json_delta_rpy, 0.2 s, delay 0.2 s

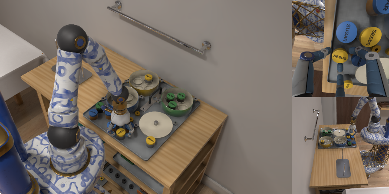R 334 -24 46, 0 -1 -100, 94 -33 1, 51, tips 0 -34 147, 29 17 147, -29 16 147. Base. Camera -269 -582 1121, 57 41 -71, 62 -78 5

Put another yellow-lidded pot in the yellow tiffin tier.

{"arm": {"grip": 0.33, "thumb": {"thumb_x": 0.0, "thumb_y": 4.0, "thumb_z": -0.1}, "index": {"index_x": -2.3, "index_y": -1.1, "index_z": -0.1}, "middle": {"middle_x": 3.1, "middle_y": -1.0, "middle_z": 0.1}}}
